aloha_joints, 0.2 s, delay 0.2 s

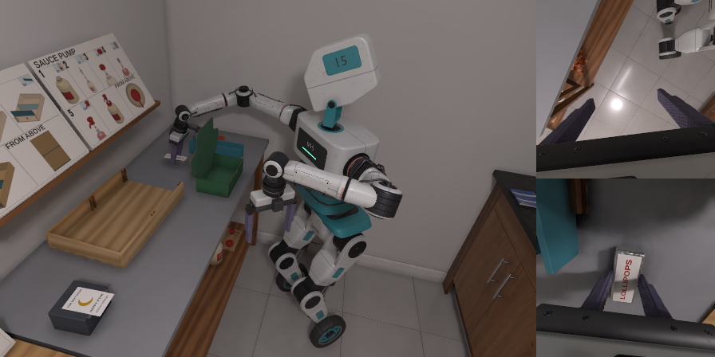R joints 104 61 -120 64 -84 68 -140, 550 -558 24, 16 -13 -98, 62 79 0, 51. L joints 124 50 -109 102 -67 93 -41, 441 252 192, 0 0 -100, -100 0 0, 128. Torso joints 325. Base. Camera 868 977 972, -40 -72 -56, -90 44 8
[2.171, 0.871, -1.906, 1.777, -1.175, 1.627, -0.719, 1.00, 1.809, 1.061, -2.091, 1.111, -1.462, 1.183, -2.441, 0.40, 0.325, 0.000, 0.000, 0.000]

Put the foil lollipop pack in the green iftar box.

[2.171, 0.873, -1.906, 1.778, -1.175, 1.627, -0.720, 1.00, 1.920, 1.052, -2.116, 1.131, -1.451, 1.270, -2.427, 0.37, 0.325, 0.000, 0.000, 0.000]
